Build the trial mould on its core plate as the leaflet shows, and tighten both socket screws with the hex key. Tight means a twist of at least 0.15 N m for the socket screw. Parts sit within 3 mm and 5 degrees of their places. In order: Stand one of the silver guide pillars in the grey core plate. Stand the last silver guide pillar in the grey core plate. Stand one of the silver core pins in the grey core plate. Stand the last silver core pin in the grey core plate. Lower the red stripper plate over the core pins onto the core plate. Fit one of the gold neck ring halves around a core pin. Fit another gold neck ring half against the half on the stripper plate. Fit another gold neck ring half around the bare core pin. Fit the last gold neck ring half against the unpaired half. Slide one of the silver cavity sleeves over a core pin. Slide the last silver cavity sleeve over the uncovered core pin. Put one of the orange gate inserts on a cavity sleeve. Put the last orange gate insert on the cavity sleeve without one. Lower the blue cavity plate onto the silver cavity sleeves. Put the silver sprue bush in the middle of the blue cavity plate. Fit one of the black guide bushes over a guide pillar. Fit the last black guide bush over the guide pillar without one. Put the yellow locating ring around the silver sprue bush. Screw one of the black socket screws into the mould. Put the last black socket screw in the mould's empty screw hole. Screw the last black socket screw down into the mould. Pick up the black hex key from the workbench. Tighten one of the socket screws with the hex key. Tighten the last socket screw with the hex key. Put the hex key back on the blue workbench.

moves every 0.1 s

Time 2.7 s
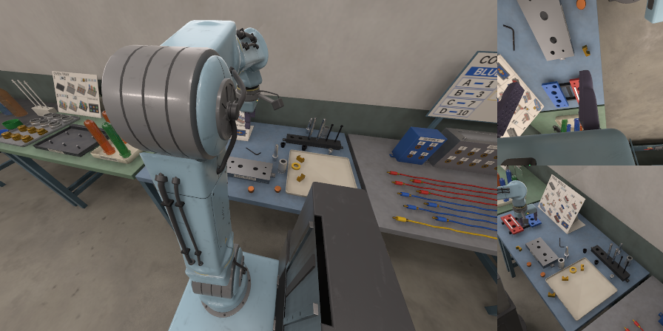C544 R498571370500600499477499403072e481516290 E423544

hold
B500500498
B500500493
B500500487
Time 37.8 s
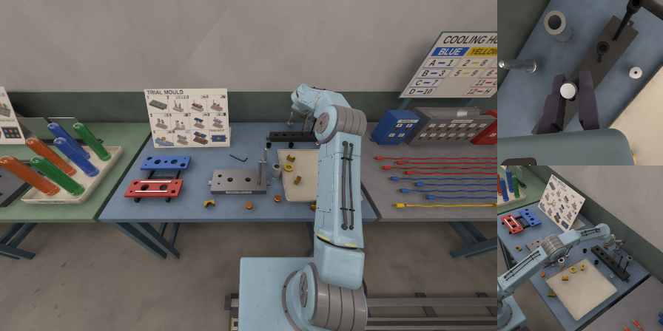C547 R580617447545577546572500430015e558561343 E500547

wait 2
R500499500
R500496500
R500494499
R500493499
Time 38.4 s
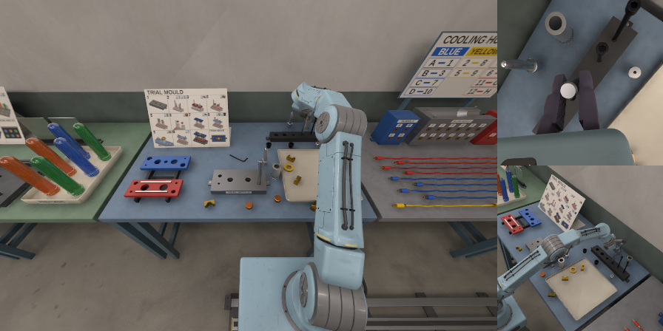C547 R580616446545577546572500430015e558561343 E500547

R500493500
R500493500
R499493500
R499494500
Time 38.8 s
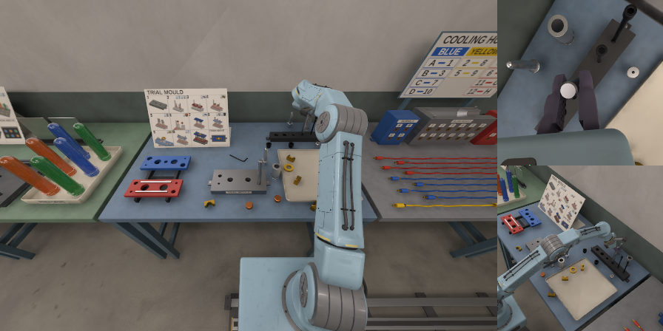C547 R580613446545577546572500430015e558560342 E500547

R499493500
R500493500
R500493500
R500493500
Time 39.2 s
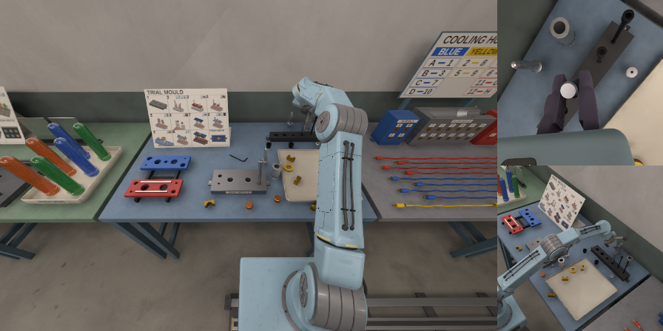C547 R580611446545577546572500430015e558560342 E500547

R500495499
hold
R500499500
hold
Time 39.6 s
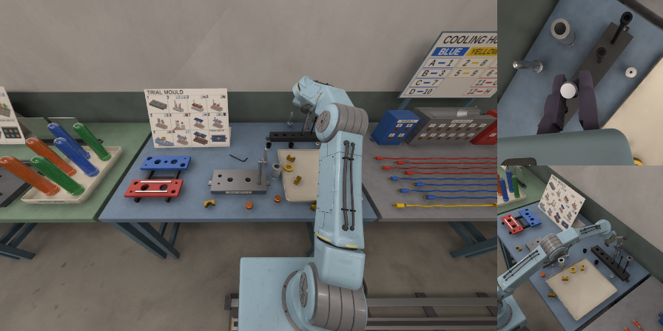C547 R580610446545577546572500430015e558559342 E500547

hold
R496496497
R490489492500501500500
R477486483500503500500
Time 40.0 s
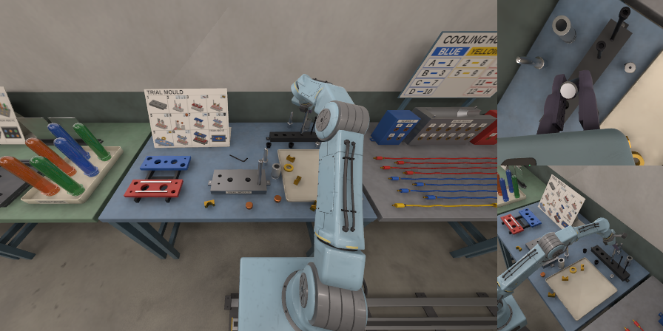C547 R577607444545577545571500429015e556557340 E500547

R462489473500506501500
R451492466499507501500
R448494462499507501500
R449496463499508501500e475478479
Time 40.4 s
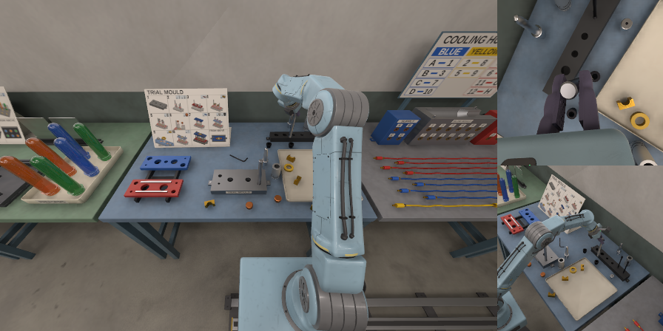C547 R556604429548578540563500423015e546545332 E500547

R447497462499508501500e475482481
R447498462499508501500e474485482
R447498462500508500500
R446499462500508500500
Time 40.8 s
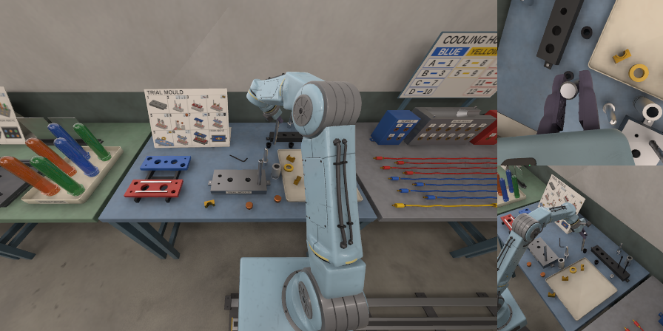C547 R533603413552578534554500416015e534538323 E500547

R447500462500507500500
R448500463499507500500
R447500462499508500500
R446501462500508500500
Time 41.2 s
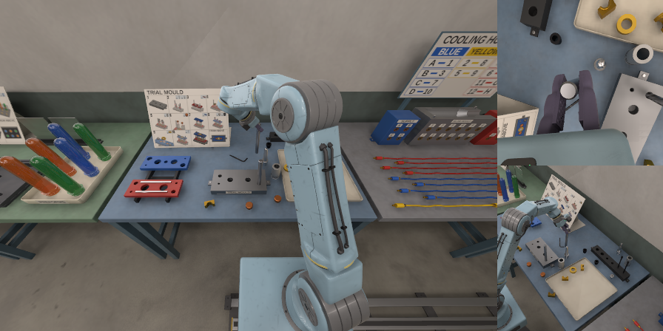C547 R510603397556578528545500410015e523536317 E500547

R448501463500508500500
R447502462500508500500
R446503462500507499500
R448503463500507499500
